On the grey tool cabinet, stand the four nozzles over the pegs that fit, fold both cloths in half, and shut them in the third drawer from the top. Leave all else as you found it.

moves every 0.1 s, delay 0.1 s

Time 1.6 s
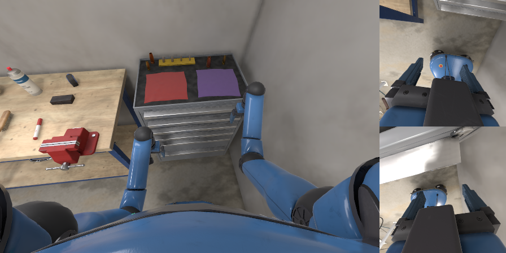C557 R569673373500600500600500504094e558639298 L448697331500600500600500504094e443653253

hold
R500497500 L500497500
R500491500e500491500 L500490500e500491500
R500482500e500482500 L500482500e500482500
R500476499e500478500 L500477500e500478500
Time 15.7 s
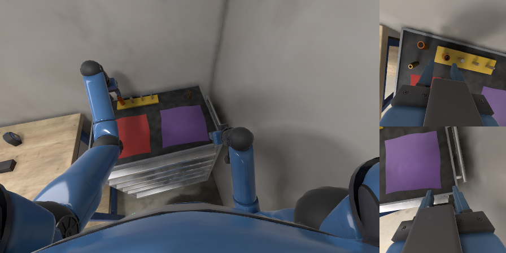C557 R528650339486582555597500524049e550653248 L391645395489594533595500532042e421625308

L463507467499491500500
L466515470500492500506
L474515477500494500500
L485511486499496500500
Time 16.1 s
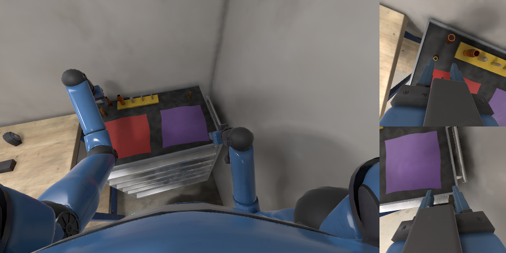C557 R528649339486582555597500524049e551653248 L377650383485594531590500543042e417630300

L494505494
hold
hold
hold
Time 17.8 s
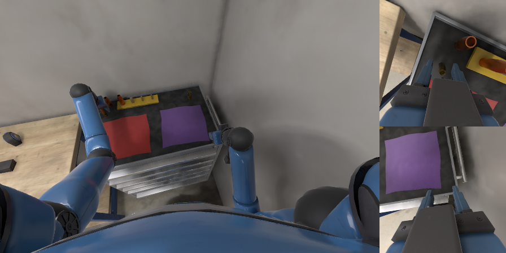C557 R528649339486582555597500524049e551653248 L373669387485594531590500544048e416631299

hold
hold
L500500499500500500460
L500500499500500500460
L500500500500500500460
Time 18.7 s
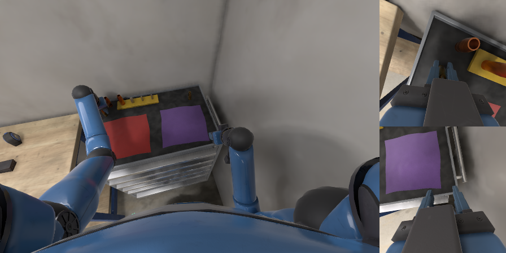C557 R528650339486582555597500524049e551653248 L373670388485594531590500544019e416631299

hold
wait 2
L500486500
L501471500
L505461502
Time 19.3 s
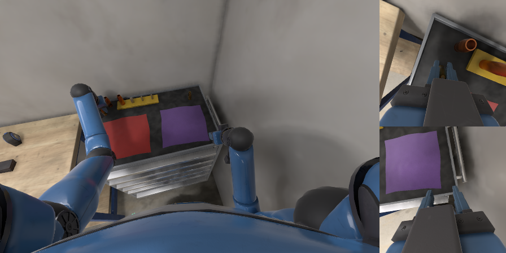C557 R528650339486582555597500524049e551653248 L373664388485594531590500544019e416630300

L511459505500502499500
L525471511500505500500
L538487517500507500500
L545496521500508500500
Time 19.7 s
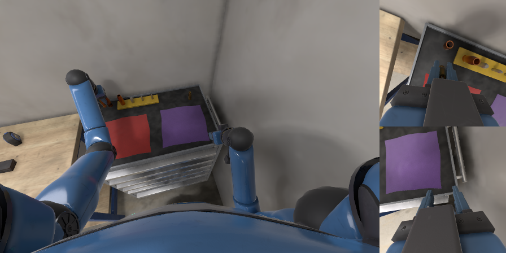C557 R528649339486582555597500524049e551653248 L383652393487594532592500538019e419627305

L546498521500509500500
L545500520500509500500
L544499520500509499500
L545499521500509499500
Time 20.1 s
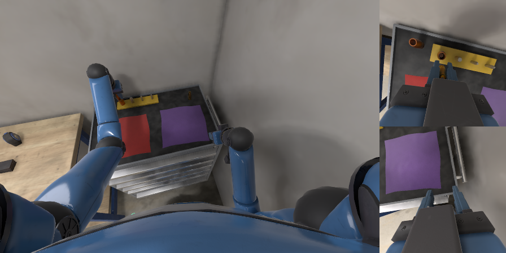C557 R528650339486582555597500524049e551653248 L401652400491594533596500527019e424625308

L545499521501508500500
L545499520501508500500
L545498520500509500500
L545499520500509500500
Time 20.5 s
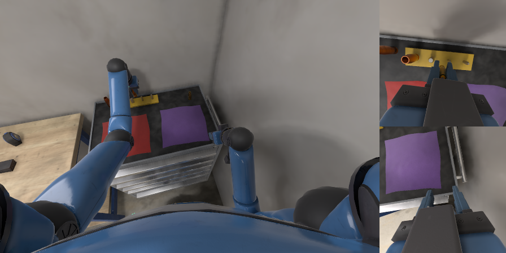C557 R528650339486582555597500524049e551653248 L421651410495594534599500514019e433621314

L543500519500508500500
L532504514500506500500
L520507509501504499500
L510505504501502499500
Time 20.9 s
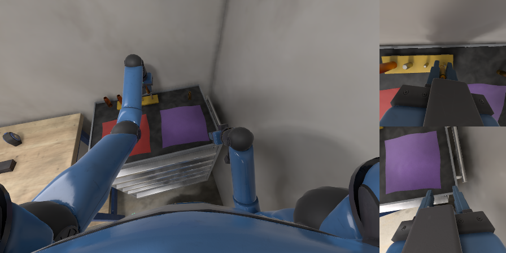C557 R528650339486582555597500524049e550653248 L438653418499594535600500503019e440615319

hold
hold
hold
hold
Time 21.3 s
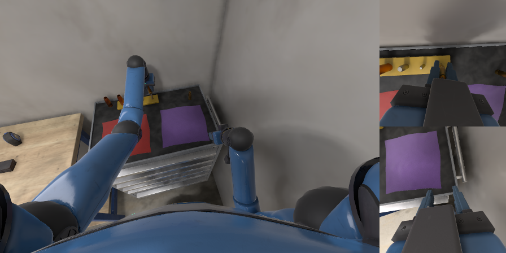C557 R528649339486582555597500524049e551653248 L439654418500594535600499502019e441615319

L499506500
L499514499
L499518499
L500518499
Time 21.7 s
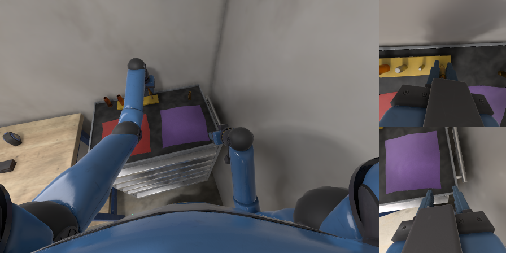C557 R528650339486582555597500524049e551653248 L439659418500594535600499502019e441616318

L500519499
L500520499
L500512499
hold
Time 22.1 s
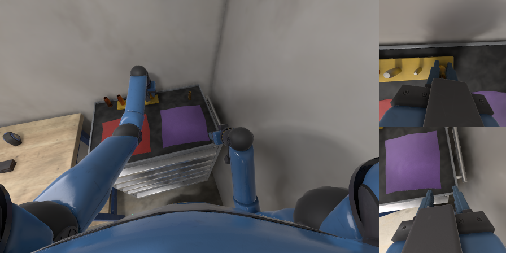C557 R528650339486582555597500524049e551653248 L439666418500594535600499502019e441617317

L500500499
hold
L500500499500500500518
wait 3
L500499500
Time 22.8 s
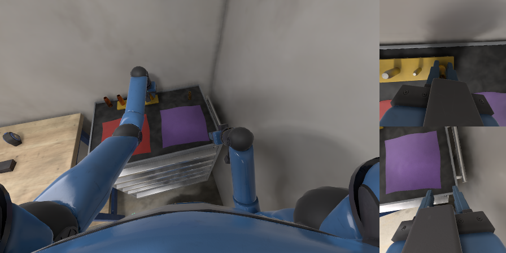C557 R528650339486582555597500524049e551653248 L439667418500594535600499502034e441618317

hold
L500497500
L500487495
L500474490
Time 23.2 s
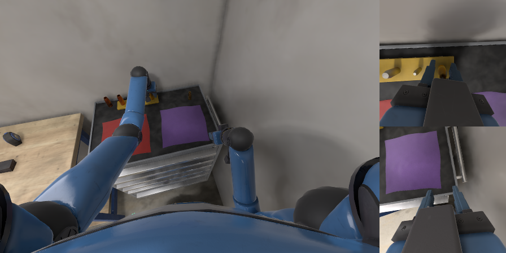C557 R528650339486582555597500524049e551653248 L439666417500594535600499502037e441618317

L501463487
L505458485500501500500
L518463488501503500500
L533470493503505500500
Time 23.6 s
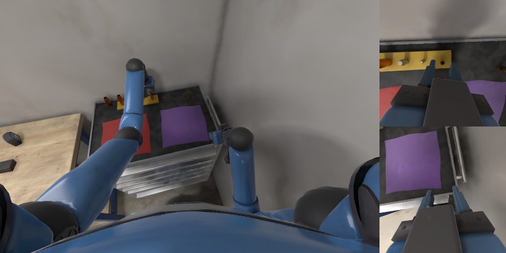C557 R528649339486582555597500524049e551653248 L440650412500593536600499501037e442621315

L543477497504507500500
L547484499504508499503
L548491500504508499500
L549498500505509499505
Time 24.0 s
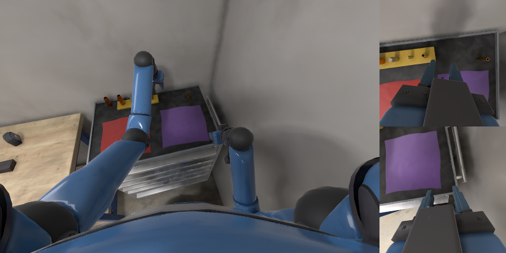C557 R528650339486582555597500524049e551653248 L457641410504591540600499492037e448621314

L548505500505509499500
L547511500504508500504
L546516499504507500500
L543519499505507499500
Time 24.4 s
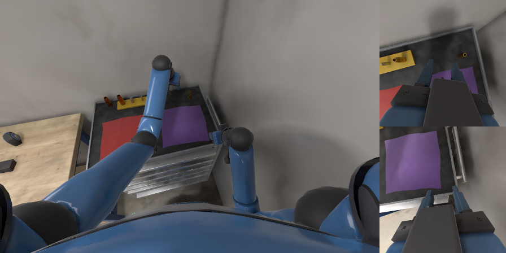C557 R528649339486582555597500524049e551653248 L478643411510588546598500479046e457622312

L535516500504506499500
L525511499503505499500
L513506499
L504502499500501500503
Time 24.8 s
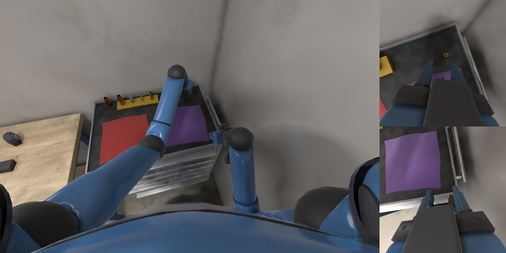C557 R528650339486582555597500524049e551653248 L494650410515585550595500470046e462625308

L500499500500500500500
hold
L499500500
hold
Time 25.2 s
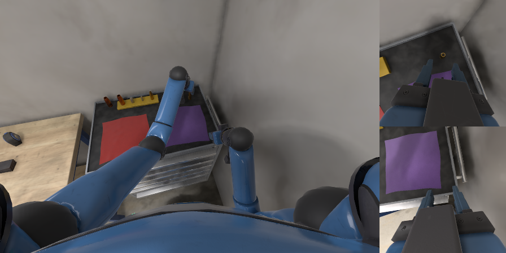C557 R528650339486582555597500524049e551653248 L495650410516585550595500470049e463625308

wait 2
L502510507
L504520513
L505524515
L505524516
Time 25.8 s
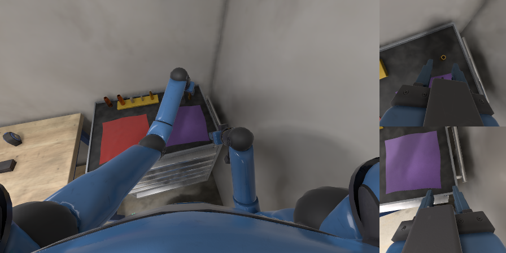C557 R528649339486582555597500524049e551653248 L496656414516586549595500470049e463622311

L505522514
L504519511
L503518510
L503515509
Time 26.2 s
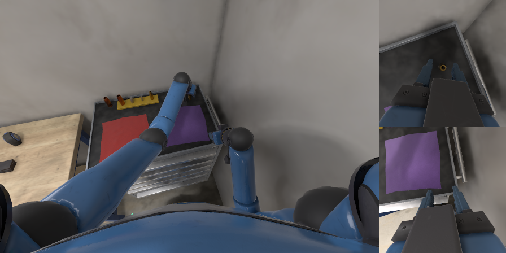C557 R528650339486582555597500524049e551653248 L498666420515586549595500470049e465616315

L502508505
hold
hold
L500500499500500500460
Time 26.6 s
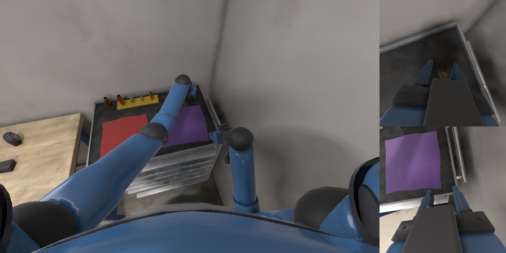C557 R528650339486582555597500524049e551653248 L499669422516585550595500470049e465614316

L500500500500500500460
L500500500500500500460
L500499500500500500460
L500500500500500500471
hold
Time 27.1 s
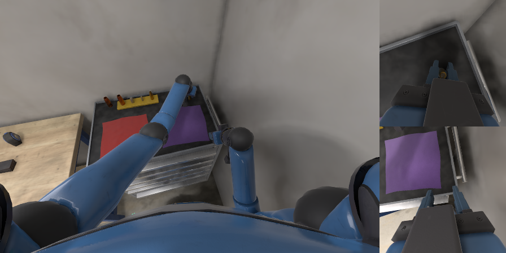C557 R528650339486582555597500524049e551653248 L499669422516586549595500470019e465614317

hold
hold
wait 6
L500485500
L499469500
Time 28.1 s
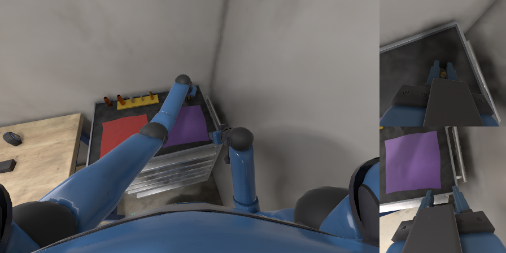C557 R528650339486582555597500524049e551653248 L499667422516585550595500470019e465614316

L494458500500499500500
L486456498500498500500
L471465497500495500500
L457480497500493500500
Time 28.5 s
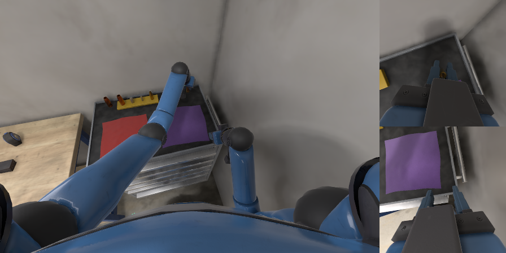C557 R528650339486582555597500524049e550653248 L492650421514585550596500474019e462616316

L449492497500492499500
L447498496500492500500
L447500495500492500500
L448500495500491500500
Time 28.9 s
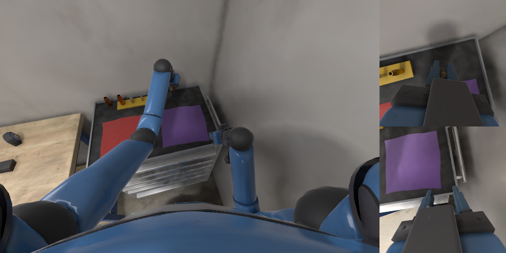C557 R528650339486582555597500524049e551653248 L472648420509585552599500484019e455620314

L448500496500491500500
L448500496500491500500
L448500496500491500500
L447501495500492500500
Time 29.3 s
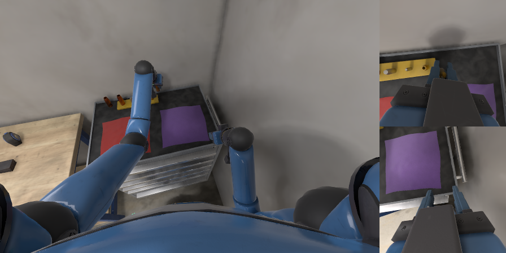C557 R528649339486582555597500524049e551653248 L448648418502585553600499498019e446624312

L448501495500492500500
L452503496500492501500
L467511497500494501500
L483517498500497500500
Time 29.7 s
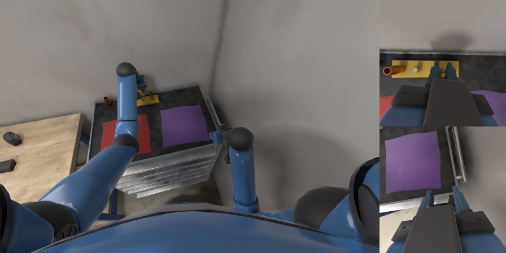C557 R528649339486582555597500524049e551653248 L426651416495585552599499510019e436626310

L494513499
hold
hold
hold
